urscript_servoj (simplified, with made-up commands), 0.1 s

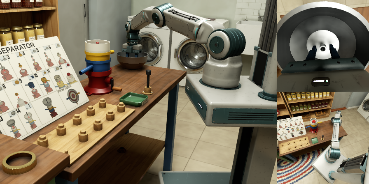R joints 56 74 -19 41 18 68 49, 380 -627 26, -1 0 -100, -89 46 1, 45. Torso joints 437. Base. Camera 452 1053 451, -7 -94 -34, -100 6 3
servoj([0.9689, 1.2854, -0.3327, 0.7081, 0.3185, 1.1925, 0.8574])
rq_move(152)
set_torso([0.437])
set_base([0.000, 0.000, 0.0000])

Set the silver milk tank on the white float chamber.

servoj([0.9694, 1.2838, -0.3322, 0.7103, 0.3189, 1.1911, 0.8560])
rq_move(244)
set_base([0.000, 0.000, 0.0004])
